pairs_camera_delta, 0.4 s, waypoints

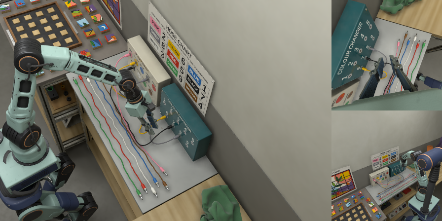R -57 73 1584, 33 66 68, -41 75 -53, 24. Base. Camera 1543, 6 -56 -83

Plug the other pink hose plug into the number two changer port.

position x=+31 y=+90 z=-14 rotation rx=-1.0 ry=+7.0 rz=+10.3
